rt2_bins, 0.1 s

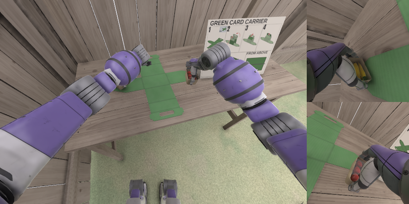R 598 -199 879, 0 0 -100, 100 -3 0, 74, tips 15 3 124, 21 91 126, 4 92 125, -13 92 122. L 606 193 832, -36 36 -86, -71 -71 1, 76, tips 16 -3 125, 21 -94 126, 4 -94 126, -13 -92 121. Base. Head 0 57. Camera 154 0 1307, 55 0 -84, 0 -100 0

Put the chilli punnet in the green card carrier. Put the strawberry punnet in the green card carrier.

0 128 128 128 128 128 128 99 128 128 128 128 128 128 128 128 128 128 128 128 128 125 135 122 126 126 94 128 128 128 128 128 128 128 128 128 128 128 128 128 128 128 128 128
